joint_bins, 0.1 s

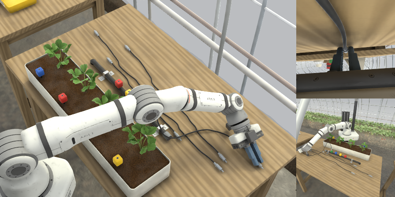R joints 52 81 41 -62 67 -67, 383 -714 19, -57 -59 -57, 72 -69 -1, 11. Torso joints 510. Base. Camera -438 -504 1252, 62 15 -77, 24 -97 1

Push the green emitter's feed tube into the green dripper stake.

128 119 136 131 130 136 0 128 128 128 128
